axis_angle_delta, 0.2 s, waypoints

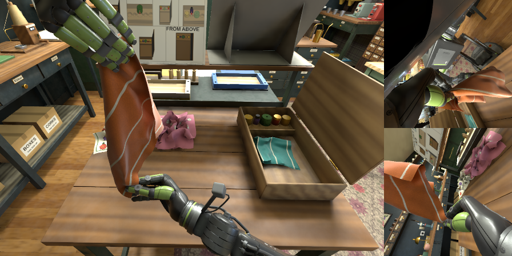R 339 152 162, -9 96 26, 96 15 -25, 0, tips 13 43 125, 22 51 126, 4 52 126, -13 47 122, -28 49 109. L 385 133 441, 22 -48 -85, 98 13 18, 0, tips 16 -39 125, 21 -52 126, 2 -47 125, -13 -47 121, -28 -49 109. Base. Head 0 40. Camera 108 15 538, 76 -1 -65, 0 -100 1

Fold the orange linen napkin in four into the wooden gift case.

right thumb: 0.6 3.4 -1.6; index: -0.3 -2.0 -0.9; middle: 0.1 -1.1 -0.6; ring: 0.0 0.0 0.0; little: 0.0 0.0 0.0
left position: 0.0 0.0 0.0; rotation: 0.39 0.18 0.91 0.2; thumb: 0.3 -3.3 -1.6; index: -0.2 2.0 -0.9; middle: 0.2 0.7 -0.4; ring: 0.0 0.0 0.0; little: 0.0 0.0 0.0
base: 0.0 0.0 0.0
